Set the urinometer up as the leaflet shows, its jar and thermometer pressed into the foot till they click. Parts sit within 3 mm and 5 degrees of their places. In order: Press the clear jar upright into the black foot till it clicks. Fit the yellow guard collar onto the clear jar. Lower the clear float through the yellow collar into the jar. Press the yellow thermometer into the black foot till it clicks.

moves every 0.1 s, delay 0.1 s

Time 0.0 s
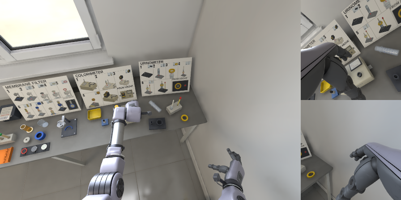C560 R581676271487584552584481551096t515488623i526605624m505606625r484606622l460602603e577627154 L477701345500600500522500402096t515512623i526395624m505394625r484394622l460398603e463632243 E487559

hold
B500501498
B500503494
B501505488
B501508481
B501511474
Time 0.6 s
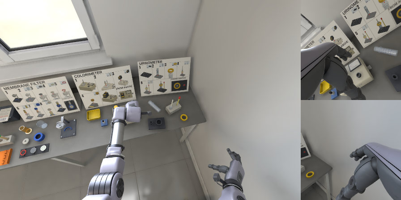C560 R581676270488585552584481550096t515488623i526605624m505606625r484606622l460602603e577627153 L477701345500600500521500402096t515512623i526395624m505394625r484394622l460398603e463632243 E487559

B502514468
B502516462
B503519457
B503521450
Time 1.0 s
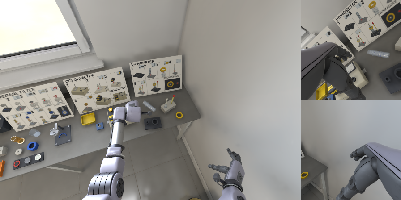C560 R581676270488584552585481550096t515488623i526605624m505606625r484606622l460602603e576627153 L478701345500600500520500402096t515512623i526395624m505394625r484394622l460398603e463632244 E487559

B504524445
B504525440
B504527436
B505529432
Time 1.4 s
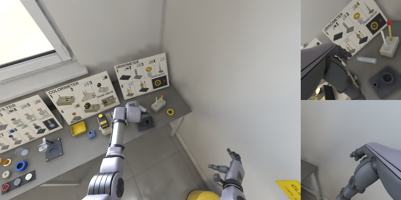C559 R584678273488585552585481549096t515488623i526605624m505606625r484606622l460602603e578629156 L481703349500600500520500402096t515512623i526395624m505394625r484394622l460398603e466634247 E487559

B505531428
B506532425
B506533423
B506534419
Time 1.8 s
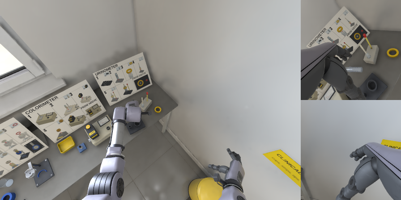C559 R584678273488584552585481549096t515488623i526605624m505606625r484606622l460602603e578629157 L482703350500600500519500402096t515512623i526395624m505394625r484394622l460398603e466634248 E487559

B506536416
B507536415
B507537412
B507537411
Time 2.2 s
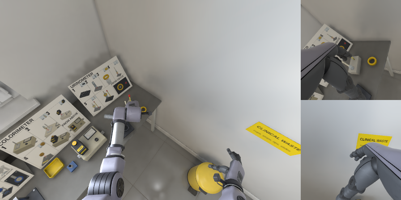C559 R584678273489585552585481549096t515488623i526605624m505606625r484606622l460602603e578629156 L482703350500600500519500402096t515512623i526395624m505394625r484394622l460398603e466634249 E487559

B507538410
B507538412
B507538413
B507537413
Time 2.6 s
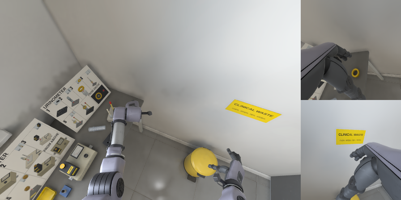C559 R585681272489584552586481548096t515488623i526605624m505606625r484606622l460602603e578632155 L483706349500600500518500402096t515512623i526395624m505394625r484394622l460398603e466637248 E487559

B507536415
B506535416
B506534420
B506532424
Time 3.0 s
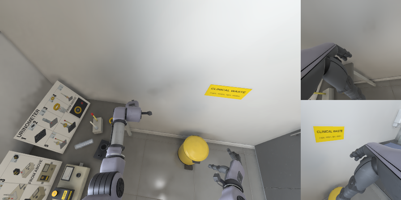C559 R585681272489584552586481548096t515488623i526605624m505606625r484606622l460602603e578632155 L483706349500600500519500402096t515512623i526395624m505394625r484394622l460398603e466637248 E487559

B506531426
B505530430
B504529433
B504526439
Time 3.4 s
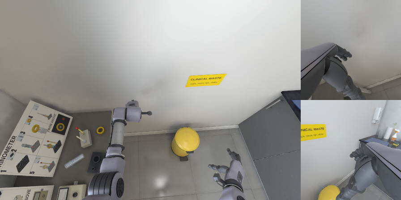C559 R579679272488584552585481549096t515488623i526605624m505606625r484606622l460602603e573631155 L476705348500600500520500402096t515512623i526395624m505394625r484394622l460398603e461635247 E487559

B504524444
B503521449
B503519454
B502517460
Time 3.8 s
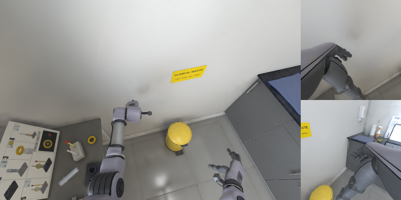C559 R579679273488584552585481550096t515488623i526605624m505606625r484606622l460602603e574631156 L475705348500600500521500402096t515512623i526395624m505394625r484394622l460398603e461635247 E487559

B502515466
B502512472
B501510477
B501507484
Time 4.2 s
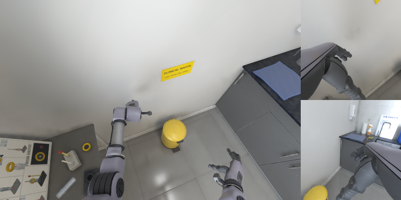C559 R579679274487585552584481551096t515488623i526605624m505606625r484606622l460602603e575631157 L474705348500600500521500402096t515512623i526395624m505394625r484394622l460398603e461635246 E487559

B500504490
hold
hold
hold
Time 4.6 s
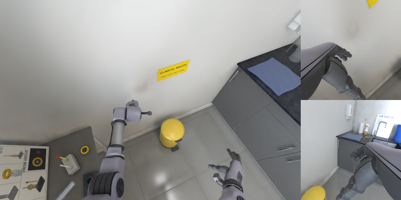C560 R584679273487584552584481551096t515488623i526605624m505606625r484606622l460602603e581630156 L480704346500600500522500402096t515512623i526395624m505394625r484394622l460398603e466635245 E487559

hold
R500501500 L500501500
R500506500e500506500 L500506500e500506500
R500515500e500515500 L500514500e500515500
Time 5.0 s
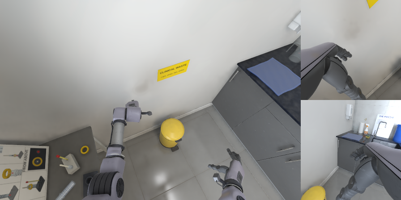C560 R584679273487585552584481551096t515488623i526605624m505606625r484606622l460602603e581630156 L480705346500600500522500402096t515512623i526395624m505394625r484394622l460398603e466635245 E487559

R500522500e500521500 L500522500e500521500
R500526500e501523501 L500526500e499521502
R500527500e501523501 L500527500e499520502
R500523500e500521500 L500524500e499521501
